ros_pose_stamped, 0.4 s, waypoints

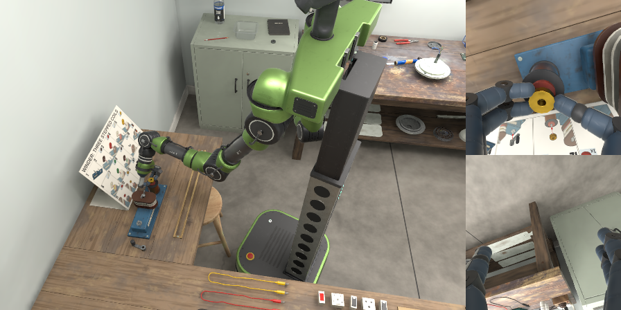R 216 -531 848, 17 -37 -91, 98 12 13, 126, tips 0 -75 146, 12 74 147, -12 74 147. L 608 291 869, -2 -5 -100, 0 100 -5, 19, tips 0 19 128, 12 -18 130, -12 -17 130. Base. Camera -203 943 2175, 33 -57 -76, -87 -49 -1
right_pose: {position: {x: 0.2162, y: -0.5310, z: 0.8479}, orientation: {x: 0.659, y: 0.723, z: -0.082, w: 0.190}}
right_gripper: {position: 0.1261}
right_thumb: {thumb_x: 0.0000, thumb_y: -0.0749, thumb_z: 0.1456}
right_index: {index_x: 0.0115, index_y: 0.0737, index_z: 0.1467}
right_middle: {middle_x: -0.0115, middle_y: 0.0737, middle_z: 0.1467}
left_pose: {position: {x: 0.6078, y: 0.2913, z: 0.8692}, orientation: {x: 0.002, y: -1.000, z: 0.024, w: 0.009}}
left_gripper: {position: 0.0190}
left_thumb: {thumb_x: 0.0000, thumb_y: 0.0187, thumb_z: 0.1284}
left_index: {index_x: 0.0115, index_y: -0.0176, index_z: 0.1300}
left_middle: {middle_x: -0.0115, middle_y: -0.0172, middle_z: 0.1300}
base: {forward: 0.0000, left: 0.0000, turn_left: 0.000}

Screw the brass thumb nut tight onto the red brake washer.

right_pose: {position: {x: 0.2163, y: -0.5303, z: 0.8483}, orientation: {x: 0.659, y: 0.723, z: -0.081, w: 0.188}}
right_index: {index_x: 0.0115, index_y: 0.0736, index_z: 0.1468}
right_middle: {middle_x: -0.0115, middle_y: 0.0736, middle_z: 0.1467}
left_pose: {position: {x: 0.6075, y: 0.2916, z: 0.8691}, orientation: {x: -0.193, y: -0.981, z: 0.025, w: 0.014}}
left_gripper: {position: 0.0044}
left_thumb: {thumb_x: 0.0000, thumb_y: 0.0135, thumb_z: 0.1262}
left_index: {index_x: 0.0115, index_y: -0.0115, index_z: 0.1276}
left_middle: {middle_x: -0.0115, middle_y: -0.0130, middle_z: 0.1285}
base: {forward: 0.0000, left: -0.0005, turn_left: 0.000}
